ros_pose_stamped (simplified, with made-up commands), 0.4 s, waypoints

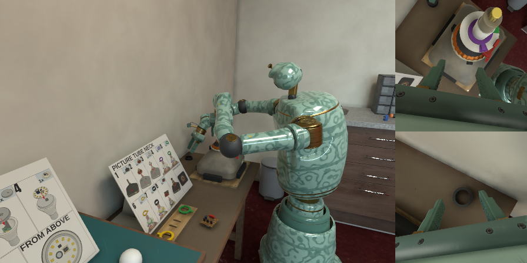R 655 -262 66, 46 21 -87, 41 -91 0, 66. L 468 -19 256, 6 -43 -90, -99 -13 -1, 59. Base. Camera 431 1243 665, 11 -95 -30, -99 -12 0
right_pose: {position: {x: 0.6548, y: -0.2620, z: 0.0664}, orientation: {x: -0.944, y: -0.202, z: -0.254, w: 0.056}}
right_gripper: {position: 0.0657}
left_pose: {position: {x: 0.4677, y: -0.0191, z: 0.2564}, orientation: {x: 0.734, y: -0.643, z: 0.168, w: 0.142}}
left_gripper: {position: 0.0587}
base: {forward: 0.0000, left: 0.0000, turn_left: 0.000}

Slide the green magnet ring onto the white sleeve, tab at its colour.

right_pose: {position: {x: 0.6550, y: -0.2617, z: 0.0663}, orientation: {x: -0.944, y: -0.202, z: -0.254, w: 0.055}}
left_pose: {position: {x: 0.5123, y: 0.1085, z: 0.2034}, orientation: {x: 0.846, y: -0.477, z: 0.209, w: 0.119}}
left_gripper: {position: 0.0647}
base: {forward: 0.0000, left: -0.0001, turn_left: 0.000}
